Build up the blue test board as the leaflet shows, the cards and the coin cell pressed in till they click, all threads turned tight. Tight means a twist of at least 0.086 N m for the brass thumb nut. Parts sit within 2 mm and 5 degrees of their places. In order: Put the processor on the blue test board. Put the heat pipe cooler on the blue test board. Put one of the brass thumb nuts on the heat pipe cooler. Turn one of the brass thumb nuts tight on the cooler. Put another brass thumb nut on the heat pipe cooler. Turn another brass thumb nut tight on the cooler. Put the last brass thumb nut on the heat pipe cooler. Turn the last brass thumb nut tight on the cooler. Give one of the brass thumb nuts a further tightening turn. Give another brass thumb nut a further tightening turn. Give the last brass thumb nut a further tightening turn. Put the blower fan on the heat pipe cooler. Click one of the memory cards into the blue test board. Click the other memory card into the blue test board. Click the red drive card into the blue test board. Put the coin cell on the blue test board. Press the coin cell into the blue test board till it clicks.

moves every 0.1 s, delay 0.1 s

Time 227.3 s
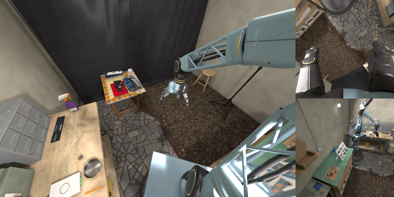C548 R548636364501600500404501527153t500408676i530590678m500590678r470590678e563507266 E515548

B500500534
B500500528
R501501500 B500500523
B500500517
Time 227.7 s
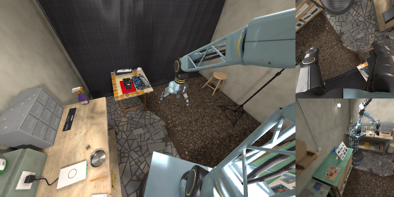C548 R549636364501600500404501527153t500408676i530590678m500590678r470590678e563507266 E515548

B500500510
R501501500
B500500501
B500500502
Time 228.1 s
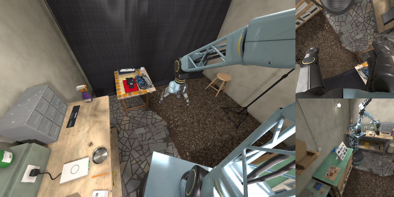C548 R549636364501600500404501527153t500408676i530590678m500590678r470590678e563507266 E515548

B500500504
B500500506
B500500507
B500500509
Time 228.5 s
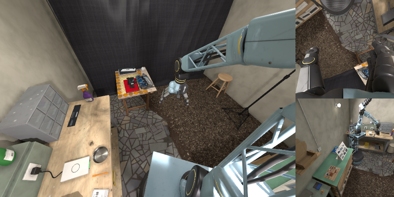C548 R549636364501600500404501527153t500408676i530590678m500590678r470590678e563507266 E515548

B500500510
B500500512
B500500513
B500500514
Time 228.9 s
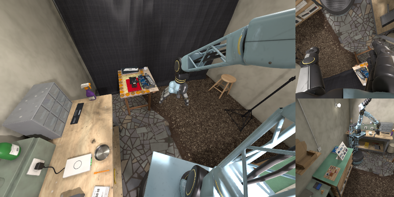C548 R549636364501600500404501527153t500408676i530590678m500590678r470590678e563507266 E515548

B500500515
B500500516
B500500517
B500500518
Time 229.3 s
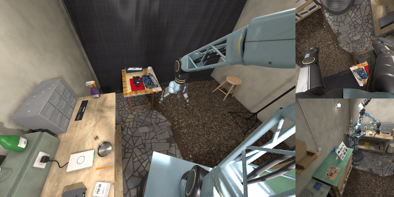C548 R549636364501600500404501527153t500408676i530590678m500590678r470590678e563507266 E515548

B500500519
B500500519
B500500519
B500500519
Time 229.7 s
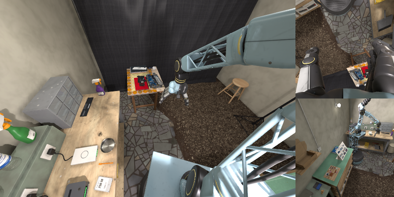C548 R549636364501600500404501527153t500408676i530590678m500590678r470590678e563507266 E515548

B500500519
B500500519
B500500519
B500500519
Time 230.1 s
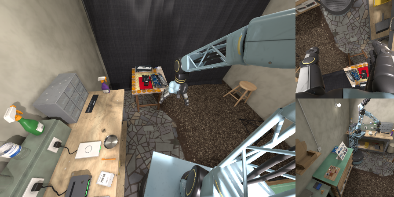C548 R549636364501600500404501527153t500408676i530590678m500590678r470590678e563507266 E515548

B500500518
B500500517
B500500516
B500500515
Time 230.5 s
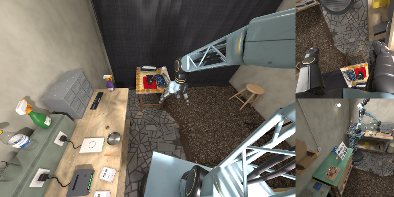C548 R549636364501600500404501527153t500408676i530590678m500590678r470590678e563507266 E515548

B500500514
B500500513
B500500511
B500500510
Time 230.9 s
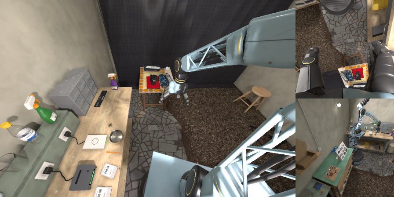C548 R549636364501600500404501527153t500408676i530590678m500590678r470590678e563507266 E515548

B500500508
B500500507
B500500505
B500500504
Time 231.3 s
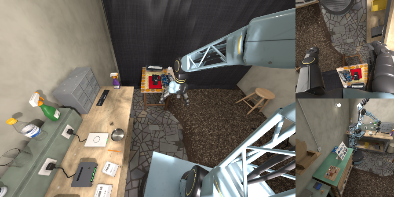C548 R549636364501600500404501527153t500408676i530590678m500590678r470590678e563507266 E515548

hold
hold
hold
hold
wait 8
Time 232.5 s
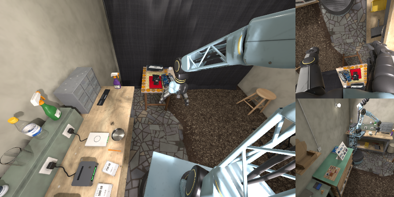C548 R549636364501600500404501527153t500408676i530590678m500590678r470590678e563507266 E515548

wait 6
B499500499
B494500491
B483500476
B471501459
R501500498 B461502445
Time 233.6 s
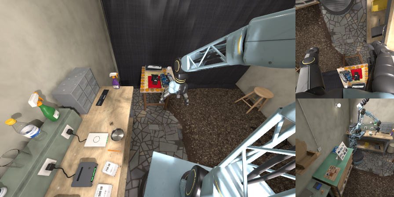C548 R549636363501600500404501527153t500408676i530590678m500590678r470590678e563507266 E515548

R502500499 B455503436
B453503434
B456503438
B462502448
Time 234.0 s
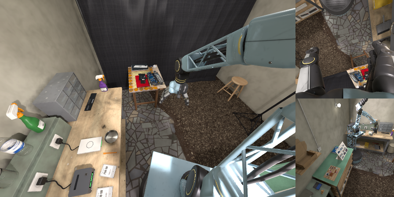C548 R549636364501600500404501527153t500408676i530590678m500590678r470590678e563507266 E515548

B472501462
R499502501 B484501479
B495500495
R499502501 B500500510
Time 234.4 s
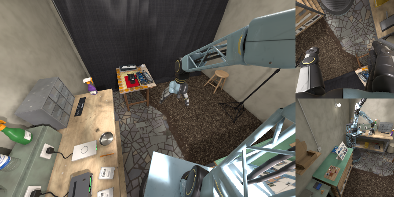C548 R549635364501600501404500527153t500408676i530590678m500590678r470590678e563507267 E515548

B501500522
R498500499 B500500533
B500500544
B500500554
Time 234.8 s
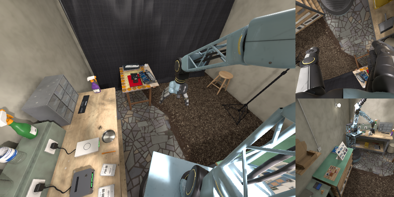C548 R549636364501600500404500527153t500408676i530590678m500590678r470590678e563507266 E515548

R499502500 B500500562
B500500569
B500500574
R499501500 B500500578
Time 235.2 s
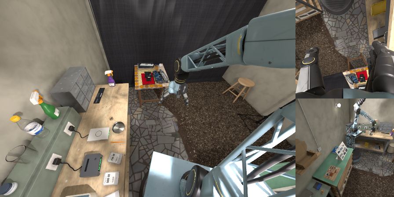C548 R548636364501600500404501526153t500408676i530590678m500590678r470590678e563507267 E515548

B500500581
B500500582
B500500580
B500500576
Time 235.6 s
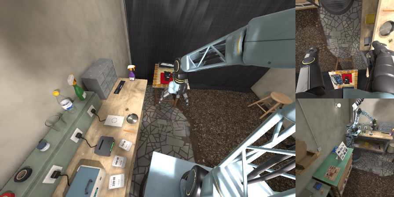C548 R548636364501600500404501527153t500408676i530590678m500590678r470590678e563507267 E515548

B500500572
B500500566
B500500558
R501501500 B500500549
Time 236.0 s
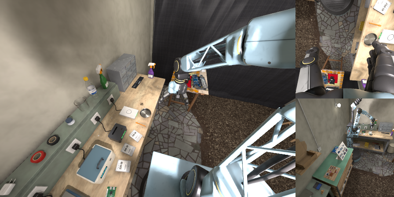C548 R548636364501600500404501527153t500408676i530590678m500590678r470590678e563507267 E515548

B500500539
B500500529
R501501500 B500500517
R502501500
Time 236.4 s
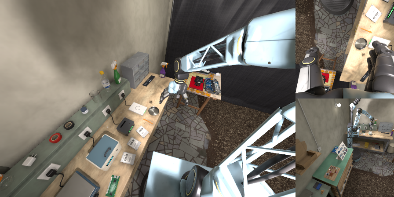C548 R548636364501600500404501527153t500408676i530590678m500590678r470590678e563507267 E515548

B503500497
B507500491
B511500486
B515500481
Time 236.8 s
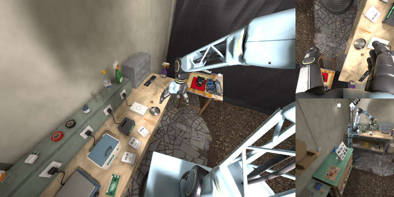C548 R549636364501600500404501527153t500408676i530590678m500590678r470590678e563507267 E515548

B519500476
R501501500 B523500471
B527499466
R501501500 B532499461
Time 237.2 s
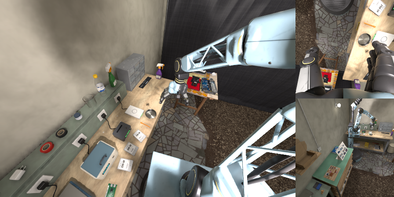C548 R549636364501600500404501527153t500408676i530590678m500590678r470590678e563507266 E515548

B536499458
R501501501 B539499455
B542498449
B546498444
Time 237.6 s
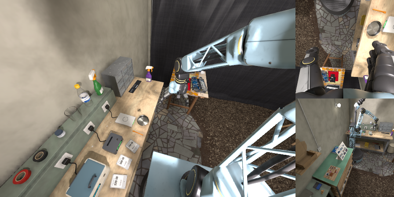C548 R549636363501600500404501527153t500408676i530590678m500590678r470590678e563507266 E515548

B549497441
B552497438
R501501500 B555497435
B558496433
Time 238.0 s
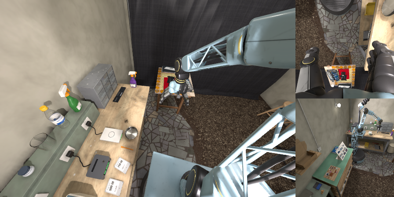C548 R549636364501600500404501527153t500408676i530590678m500590678r470590678e563507266 E515548

B561496428
B563496425
B566495424
R501501500 B568495420
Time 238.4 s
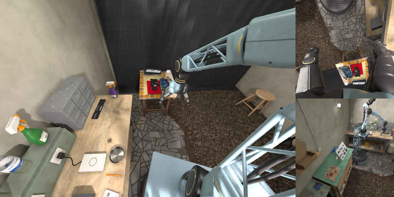C548 R549636364501600500404501527153t500408676i530590678m500590678r470590678e563507266 E515548

B569495419
B570494417
B572494415
B573494415
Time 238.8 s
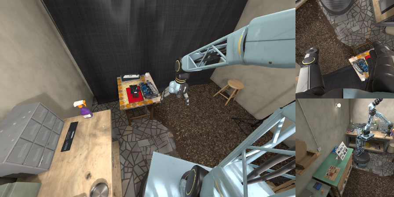C548 R550636364501600500404501527153t500408676i530590678m500590678r470590678e563507266 E515548

B574494414
B574494413
B575494413
B575493412
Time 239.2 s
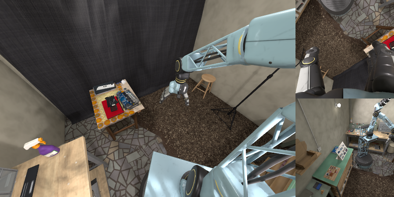C548 R549636364501600500404501527153t500408676i530590678m500590678r470590678e563507266 E515548

B575493411
B575493413
B574494415
B573494415
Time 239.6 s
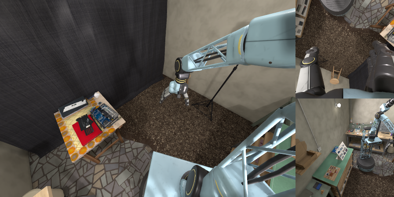C548 R549636364501600500404501527153t500408676i530590678m500590678r470590678e563507266 E515548

B572494416
B571494417
B570494419
B567494421
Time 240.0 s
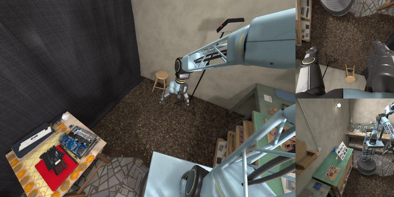C549 R549636361501600499404501527153t500408676i530590678m500590678r470590678e561506260 E515548

B565494424
B563495427
B561495431
B558495433
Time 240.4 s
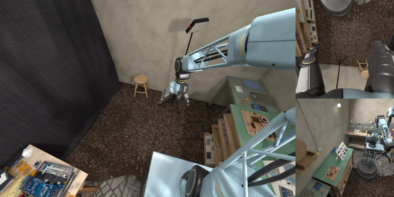C549 R549636361501600500404501527153t500408676i530590678m500590678r470590678e561506260 E515548

B555496436
B552496442
B550497446
B547497449
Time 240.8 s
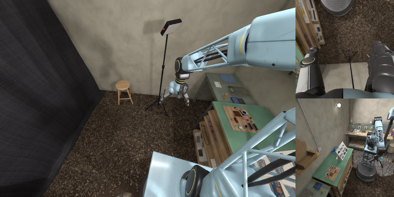C549 R549635361501600500404501527153t500408676i530590678m500590678r470590678e561506261 E515548

B544498454
R499500498 B539498458
B536498463
B532498466
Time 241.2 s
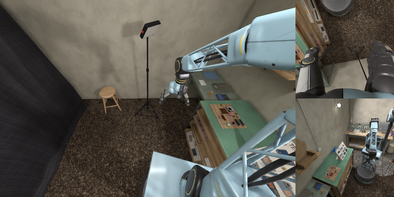C549 R548635361501600500404501527153t500408676i530590678m500590678r470590678e561506261 E515548

B528499472
B524499478
R502500497 B520499481
B516499484
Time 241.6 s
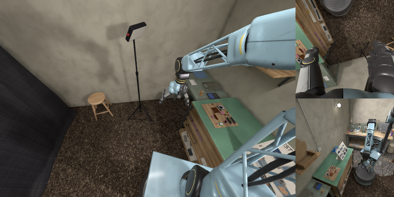C549 R549635361501600500404501526153t500408676i530590678m500590678r470590678e562506261 E515548

B512500489
B508500493
B504500496
R499500498 B501500494
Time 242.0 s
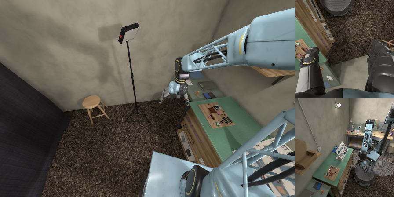C549 R548635361501600500404501527153t500408676i530590678m500590678r470590678e561506261 E515548

B500500489
B501500480
B502500473
R506501500 B502500466
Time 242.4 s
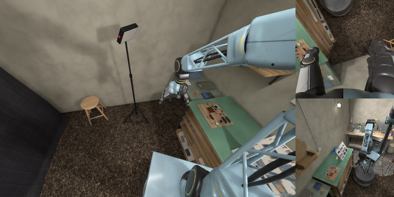C549 R549635362501600500404501526153t500408676i530590678m500590678r470590678e564505262 E515548

B502500459
R510501500 B503499452
B504499445
B504499440
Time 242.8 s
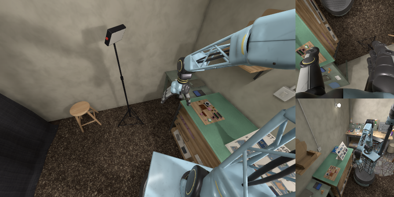C548 R553635362501600500404501527153t500408676i530590678m500590678r470590678e567505263 E515548

B504499435
B505499430
B505499425
R500500498 B505499422
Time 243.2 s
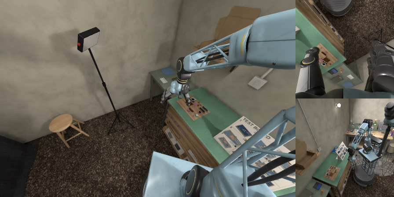C549 R552635362501600500404501527153t500408676i530590678m500590678r470590678e564505263 E515548

B505499419
B505499416
B505499415
R496500500 B505499415
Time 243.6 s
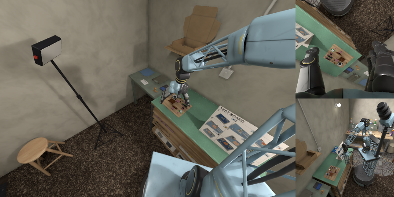C548 R549635364500600500404500527153t500408676i530590678m500590678r470590678e561506266 E515548

B505499413
B504499413
B504499416
B504499420
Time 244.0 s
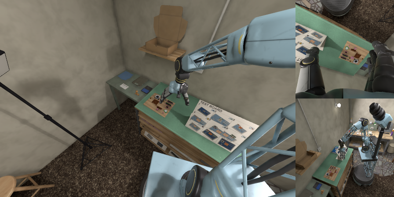C548 R549635364501600500404501527153t500408676i530590678m500590678r470590678e562506266 E515548

B505499425
B505499430
B505499435
B504499440
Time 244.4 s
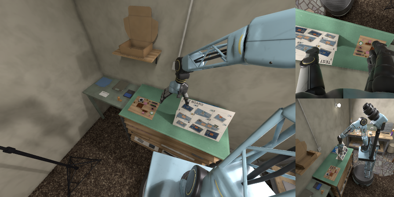C548 R549635364501600500404501527153t500408676i530590678m500590678r470590678e563506266 E515548

R500500500 B503499446
R499500500 B503499452
B502499458
B502499465
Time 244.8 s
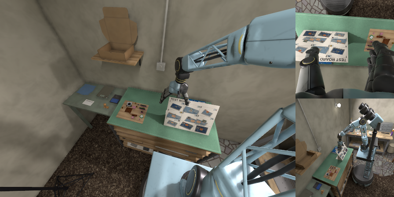C548 R549635364501600500404501527153t500408676i530590678m500590678r470590678e563506266 E515548

B501499473
R499499499 B501499481
B500499490
R498500499
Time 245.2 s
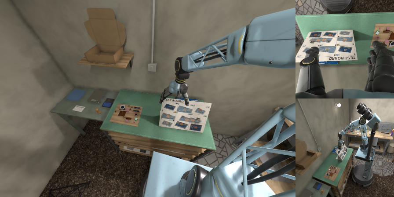C548 R549635364501600500404500527153t500408676i530590678m500590678r470590678e563506266 E515548

R499500500
hold
hold
hold
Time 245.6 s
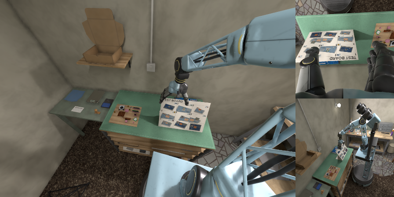C548 R549635364501600500404501527153t500408676i530590678m500590678r470590678e563506266 E515548

hold
Ri500502499r500502499 B500500500
Ri500511495r500511495
Ri500517491r500517491
Ri500523487r500523487
Ri500521487r500521487
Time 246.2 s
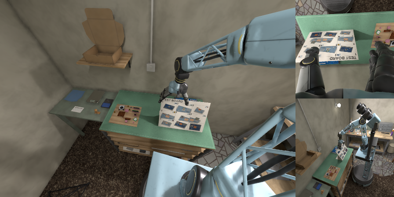C548 R549635364501600500404501527153t500408676i530600674m500590678r470600674e563506266 E515548

Ri500517487r500517487
Ri500510492r500510492
hold
hold
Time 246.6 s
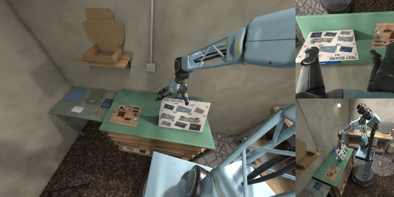C548 R549635364501600500404501527153t500407676i530623659m500590678r470623659e563506266 E515548

R493500501500499500500t500504500m500497500
R485501502500498500500t500507500m500493500
R476503503500494500500t500509500m500491500
R469506504500488500500t500510500m500490500
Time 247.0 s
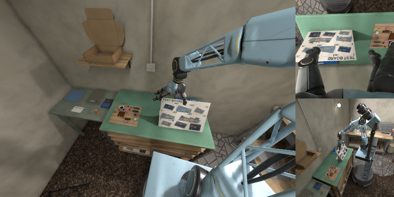C548 R545635364501600500403501525148t500413676i530625657m500584679r470625657e563506267 E515548

R460511506500478501500t500510499m500490499
R452516507500469501500t500508499m500490499
R450521507500463501500t500507500m500490500
R452523507500459501500t500506500m500490500
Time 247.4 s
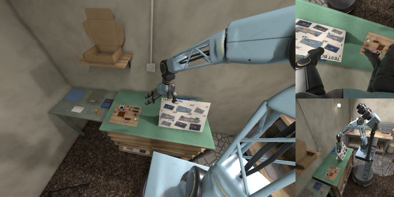C548 R528641367501600500400500491124t500424676i530625657m500571678r470625657e564508275 E515548

R455525506500457502500t500507500m500489500
R457527506500456502500t500508500m500489500
R459528506500455502500t500508500m500489500
R460529505500455502500t500508500m500489500
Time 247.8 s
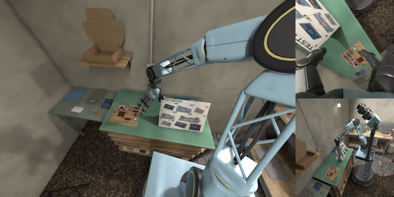C548 R510651370500600499424499436103t500432676i530625657m500558678r470625657e566514293 E515548

R462531505500455502500t500508500m500489498
R464533505500455501500t500509500m500489493
R465535505500455501500t500509500m500489488
R465536505500455501500t500509500m500490485
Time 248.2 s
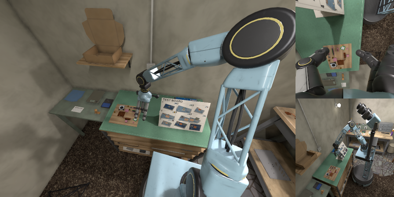C548 R495664372500600497478497403079t500441676i530625657m500543673r470625657e567525313 E515548

R467538505500456501500t500509499m500490489
R468541504500457501500t500509495m500490494
R470544503500459501500t500510490m500490498
R473546503501461501500t500511486m500495500
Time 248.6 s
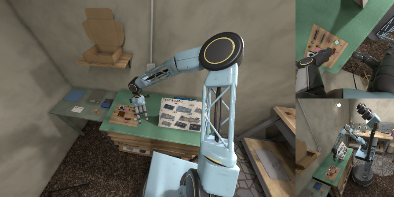C548 R482680374502600496539496408054t500452674i530625657m500530660r470625657e564541332 E515548

R476550503501464500500t500510486m500495500
R479552502501469500500t500510491
R485547502500478500500t500508496m500498500
R491538501501486501500t500507499
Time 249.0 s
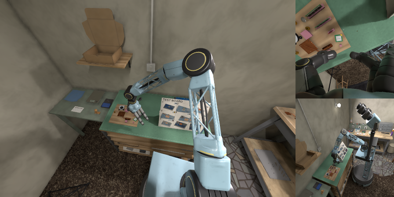C548 R472700375504600497577495437035t500466658i530625657m500524660r470625657e557558347 E515548

R497527501501493501500t500506500e494520512
R498520500501496500500
R500515500t500505499i500498501m500495498r500498501
R500510500t500500501i500499500m500500501r500499500
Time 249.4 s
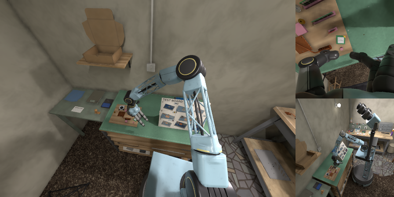C548 R470711376504600497584495446028t500473657i530625657m500524660r470625657e554568353 E515548

R501505499t500501500m500498500
Ri500505496m500502501r500505496
Rt500501500i500505496r500505496
R500500500
